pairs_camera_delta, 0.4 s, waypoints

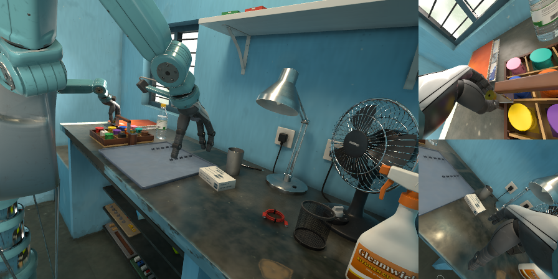R -46 25 550, -13 96 25, 60 -13 79, 96, tips 15 -12 123, 21 106 124, 4 106 125. L -567 -113 1274, -13 96 25, -18 23 -96, 24, tips 17 -28 125, 21 -67 125, 4 -68 125. Base. Camera 376, 13 -96 -25

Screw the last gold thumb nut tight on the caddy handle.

R: position x=+0 y=-1 z=+0 | L: position x=+0 y=-2 z=-1 rotation rx=+3.1 ry=-20.4 rz=-5.3 grip=-1 thumb thumb_x=+0 thumb_y=+0 thumb_z=+0 index index_x=+0 index_y=+0 index_z=+0 middle middle_x=+0 middle_y=+0 middle_z=+0 | base forward=+0 left=+0 turn_left=+0.0
